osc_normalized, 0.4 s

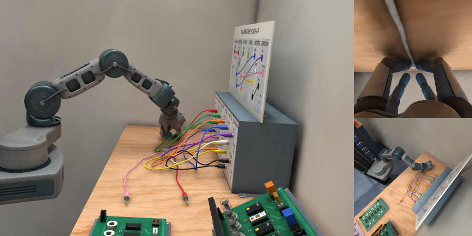R 689 323 26, 40 63 -66, -35 77 53, 25, tips 0 -21 157, 22 0 157, 0 23 158, -23 0 158. Base. Camera 87 -1054 447, 40 89 -23, 92 -39 6

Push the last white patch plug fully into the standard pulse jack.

[0.000, 0.000, 0.000, 0.000, 0.000, 0.000, 1.00, 0.000, 0.079, -0.039, -0.114, 0.000, -0.059, 0.000, -0.111, -0.062, 0.117, 0.000, -0.062, 0.000, 0.000, 0.000]
